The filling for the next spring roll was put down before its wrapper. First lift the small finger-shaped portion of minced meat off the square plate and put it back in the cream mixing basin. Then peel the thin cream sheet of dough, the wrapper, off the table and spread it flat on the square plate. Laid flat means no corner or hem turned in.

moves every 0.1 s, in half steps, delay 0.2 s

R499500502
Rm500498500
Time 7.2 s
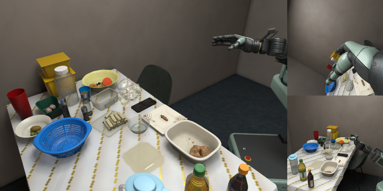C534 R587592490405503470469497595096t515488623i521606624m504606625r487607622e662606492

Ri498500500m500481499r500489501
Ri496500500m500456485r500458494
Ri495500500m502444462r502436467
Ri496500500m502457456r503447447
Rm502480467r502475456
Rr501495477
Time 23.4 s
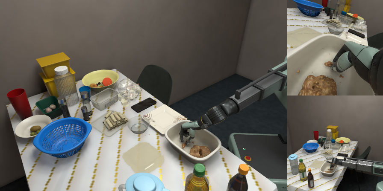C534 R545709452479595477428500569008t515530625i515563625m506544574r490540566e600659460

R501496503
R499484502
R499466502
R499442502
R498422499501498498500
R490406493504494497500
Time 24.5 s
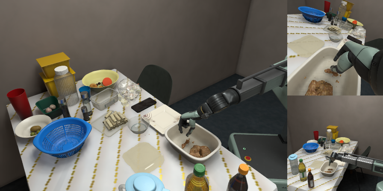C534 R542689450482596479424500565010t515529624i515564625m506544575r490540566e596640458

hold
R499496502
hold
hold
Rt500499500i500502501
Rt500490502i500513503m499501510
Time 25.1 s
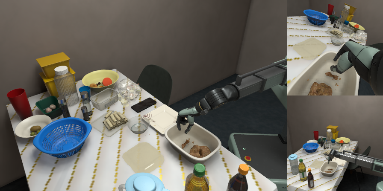C534 R541685449483596480422499563010t515529624i515564625m506544575r490540566e595638457

Rt499476502i502526502m498513533
Rt500465500i505533500m498543548
Rt500468497i507528497m499557540
Ri506518496m502545518
Ri504508498m502525502
Rm502511499
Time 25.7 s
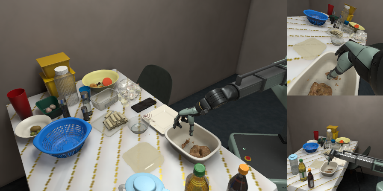C534 R541685449483596480422499563086t515493625i521601626m504589626r490540566e595638458

hold
R495498497501496498500t500502501i500493501m500495500
R484498492504492497500t500506501i500490501m500489500
R467498480506484496500t500509501i500489501m500488500
R450498470511476494500t500511501i500490500m500490500
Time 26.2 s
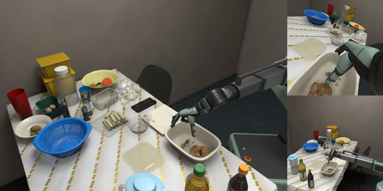C534 R541685449484597480422500562096t515489623i523602625m506602625r490540566e594638457

R435498459514468493500t500511501i500490500m500490500
R424498451517462492500t500507499i500489500m500489500
R415502445519460493500t500504498i500489500m500489500
R412510443520458494500t500505499i500489500m500489500
R415522445520460494500t500508500i500489500m500490500
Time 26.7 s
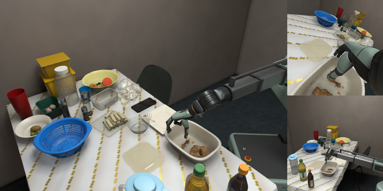C534 R530685442491599486411499546066t515504625i523585626m506584625r490540566e580637451

R422538450520462496500t500510500i500495500m500495500
R435548459516468499500t500512500i500496500m500496500
R453548469512476499500t500502500m500499500
R468538478507484499500t501504500i500495499m500495499
R483522490t500501500i500499500m500499500
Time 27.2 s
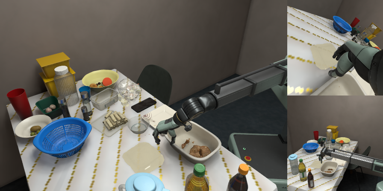C534 R514691432497600498402497521042t515516624i523573626m506573625r490540566e565643443

Rt500505500
Rt500502500i500501500m500501500
Rt501510499i500496499m500496499r500500499
Rt500502500i500501500m500501500r500500501
Rt500501500
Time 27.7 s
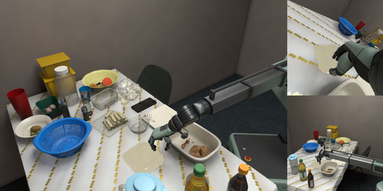C534 R511695430497600500401497516037t515519624i523571625m506572625r490540566e562645441

R496512500r500500501
R489530499499502497500
R481550498
R477562498500504496500
R478562499500504496500
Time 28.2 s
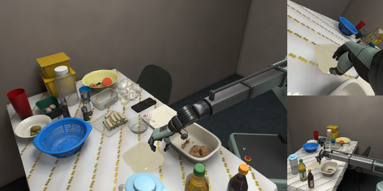C534 R510698430498600500401498517036t515521624i523572625m506572625r490540566e560649441

R482558500
R488544501
R495532502
R499522502498500499500
R501516503
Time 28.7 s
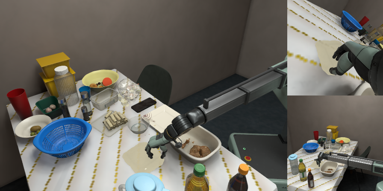C534 R507710429500600500402500519036t515521624i523572625m506572625r490540566e556658440

R501510503
hold
R499508502
hold
hold
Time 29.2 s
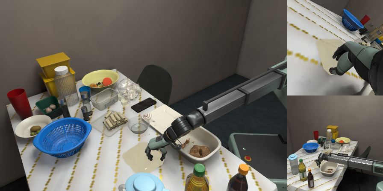C534 R507712429500600499402500519036t515521624i523572625m506572625r490540566e556659440

Rt500503500i500498500m500498500
Rt500505500i500495500m500496500
Rm500496500
Rt500505500m500496500
Rt500505500i500495500m500496500
Rm500496500
Rt500505500i500495500m500496500
Rt500505500i500495500m500496500
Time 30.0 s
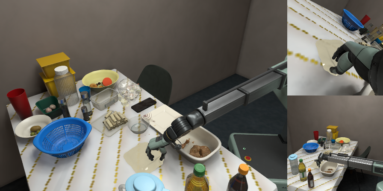C534 R507712429500600499402500519026t515525625i523566625m506566625r490540566e556659440

Rt500505500i500495500m500496500
Rt500506500i500495500m500496500
Rt500507499i500495500m500496500
Rt500507499i500495500m500496500
Rt500508499i500495500m500495500
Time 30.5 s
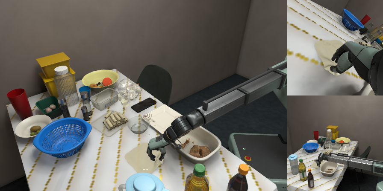C534 R507712429501600499402501519016t515528625i524560626m506560625r490540566e556659440

Ri500495500m500495500
Rt500504500i500495500m500495500
Rt500504500i500501500m500495500
Rt500504500i500502500m500495500
Rt500504500m500495500
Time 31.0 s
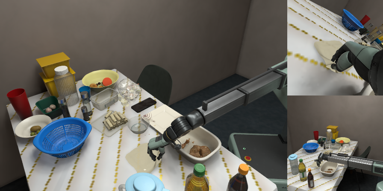C534 R506712429500600499402500519001t515537624i524553626m506553625r490540566e556659440

Rt500505500m500495500
Rt500504500m500499500
Rt501508498i499495499m500496498r500500499
Rt501516494i498491497m499492496r500500497
Rt502522491i498488496m499489494
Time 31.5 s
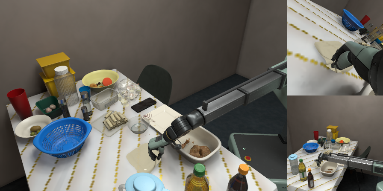C534 R507712429500600500402500519000t515539625i524555626m506550626r490540566e556659440

Rt502522491r500500497
Rr500500497
hold
Rm497488495r500500497
Rr500501497
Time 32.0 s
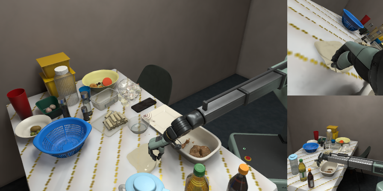C534 R507712429500600500402500519000t516539625i524551625m509550626r490540561e556659440

Rm496488494
Rt501523491r500501497
Rt501522491m497489494
R500508500t501520492i498493497m497490495r500501498
R500504500t501519493
R500500500t501517494i498494498m497491496r500501499
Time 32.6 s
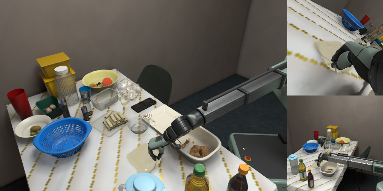C534 R507712429500600500402500519000t516539625i524551625m508550626r490542557e556659440

R500496500i498495498r500501499
R504484500t500516494
R506468501m498492496
R511454501t501516495
R512448499
R509458500t501515495
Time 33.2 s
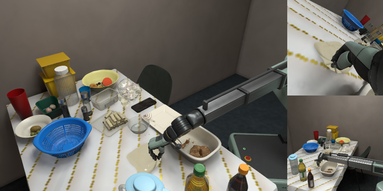C534 R507709429500600500402500519000t515539625i523551625m506549626r490543556e557655440

Ri499495498
hold
hold
hold
R499496511500490500500
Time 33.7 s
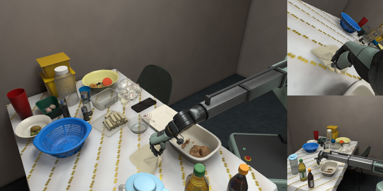C534 R509703429500600500402500519000t516539625i524551625m506549626r490543556e558651440

R497494521500480500500
R493490534500468500500
R489490541500460500500
R488488545500454500500
R489488548500450500500
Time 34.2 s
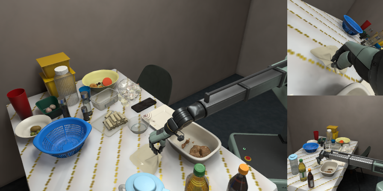C534 R508702433501600500400501505000t516539625i524551625m506549626r490543556e557650447

R488486550499450502500
R488488550499450502500
R490488550499450502500
R492488551500448500500
R495488553500448500500
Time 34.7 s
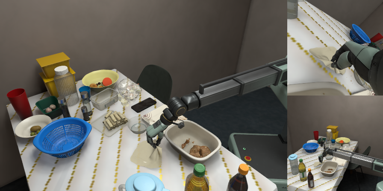C534 R506700442500600500404500471000t515539625i524551625m506549626r490543556e554649463

R496488556500448500500
R500488557498448499500
R505488560498450499500
R512488563498450499500
R522490567500450500500
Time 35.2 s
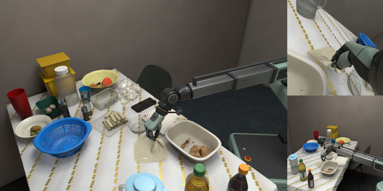C534 R505698453500600500421500439000t515539625i524551625m506549626r490543556e549647480

R530492573500448500500
R539492578500448500500
R543494582500448500500
R547494584500450500500
R550496587500450500500
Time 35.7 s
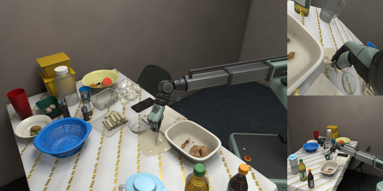C534 R511697467500600500447500415000t515539625i524551625m506549626r490543556e547646497

R549498594500452500500
R544504600499456497500
R537510605499464497500
R525520607499474497500
R517526610500484500500
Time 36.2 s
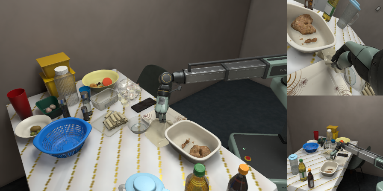C534 R520697485500600500476500403000t515539625i524551625m506549626r490543556e549646516

R509530608
R507534609
R504534601
R503534592
R503528574
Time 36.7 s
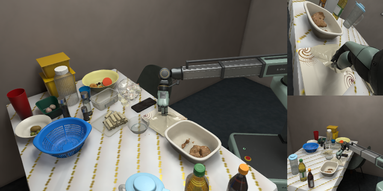C534 R523703506500600500483500402000t515539625i524551625m506549626r490543556e549652534

R502524556
R503522537
R501520521
hold
R500506504
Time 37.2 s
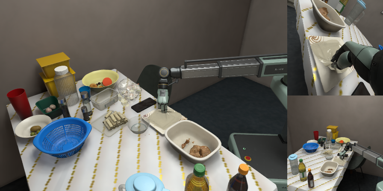C534 R524709517500600500483500402000t515539625i524551625m506549626r490543556e550656544

hold
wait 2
R500504500t501511496i499498499m500495497r500500501
R500508500t500498499i500508501m501508500r500499504
R499508502t500484500i501517501m501520500r500497507
R499506502t499478500i501522501m500523500r500499506
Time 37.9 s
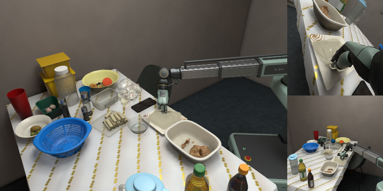C534 R524710518500600500482500402000t515540625i523552625m506550626r490543556e550658544

Rt499477499i500519499m499524499r500499506
Rt500479499i499516499m499517498r500500504
Rt500483499i499511499m499512498
Rt500487500m500503500
Rt500496501i500505500m500502501
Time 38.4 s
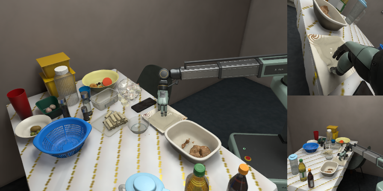C534 R524711518500600500482500402043t515519623i523576625m506579624r490541565e550658544

Rt500507501i500498501m501497501
Rt501514500i500494500m500495500r500500497
Rt501516499i500492500m500494500
hold
Rt500507499i500495500m500497500r500500497
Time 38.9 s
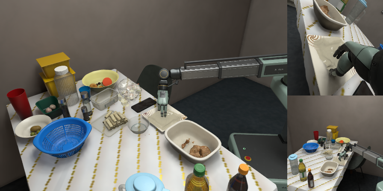C534 R524711518500600500482500402040t515523623i523578625m506578625r490541564e550658544

Rt499496501i500499500m500501500
Rt499493502m500501501r500500497
Rr500501500
Ri501500501r500500502
Rr500500503
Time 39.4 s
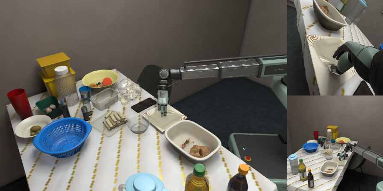C534 R524711518500600500482500402032t515528623i523574625m506576625r490541560e550658544

Rr500499503
R500498500505500498500t500498500i500499500
R500486500512500497500t500499500r500500502
R500474500522500495500
R501464507531500495500t500494500i500501500m500499500r500500502
R502462514536500493500i500502500
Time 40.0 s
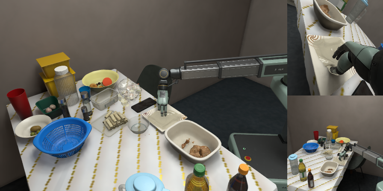C534 R524709518501600505482505402035t515525624i524573625m506576625r490540564e549655542

R505468522541500493500t500494500
R505476527539500492500
R506484525536500495500
R504486520527500495500
R503490512517500497500
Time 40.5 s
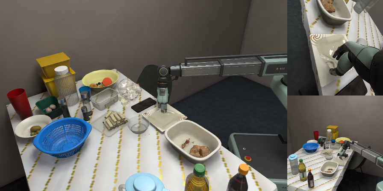C534 R525703523506595530483531406042t515518624i524575625m506575625r490540566e548646534

hold
R500498504
hold
hold
R499504493488500503500
R496510485475500506500
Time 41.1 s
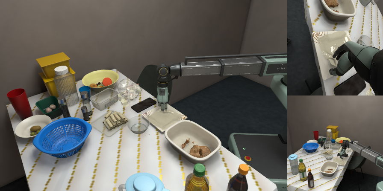C534 R525702525507593537484538409042t515518624i524575625m506575625r490540566e547645532

R495516478464500507500
R492518474456500508500
R493524472455498507500
R494530475458500509500
R497532483471500506500
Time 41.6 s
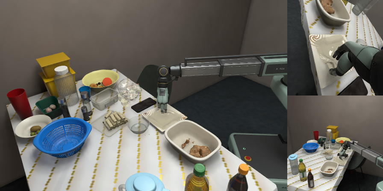C534 R524706519503599516483516403042t515518624i524575625m506575625r490540566e548650538

R498530490482500505500
R500520496
hold
hold
hold
